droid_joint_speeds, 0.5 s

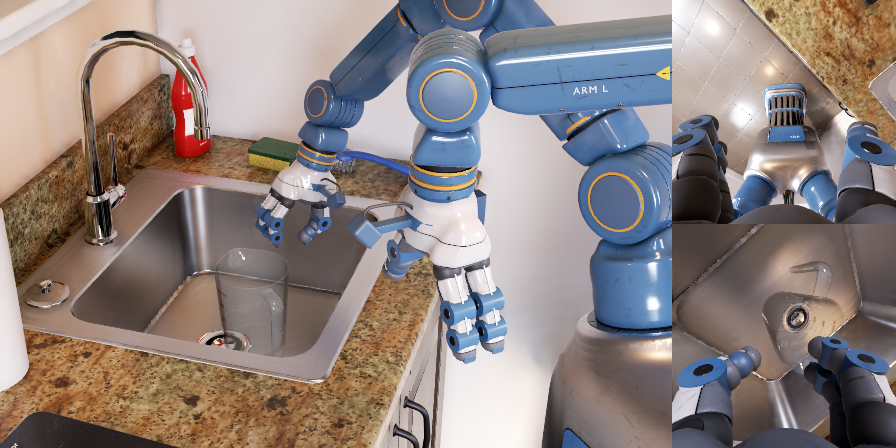R joints 70 29 5 92 17 33 -87, 296 -636 942, 36 -1 -93, 93 9 35, 42, tips 0 -33 115, 15 31 118, -15 32 117. L joints -37 29 -7 80 -14 82 124, 447 -6 1227, 0 0 -100, 0 -100 0, 115, tips 0 72 116, 15 -71 117, -15 -71 117. Torso joints 226. Camera 920 670 1766, -41 -77 -49, -88 47 0

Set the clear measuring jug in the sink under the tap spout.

[-0.04, 0.05, -0.04, -0.06, 0.01, 0.03, 0.14, 0.63, 0.000, 0.000, 0.000, 0.000, 0.000, 0.000, 0.000, 0.000, 0.000, 0.00, 0.00, 0.00, 0.00, 0.00, 0.00, 0.00, 0.00, 0.000, 0.000, 0.000, 0.000, 0.000, 0.000, 0.000, 0.000, 0.000, 0.000]
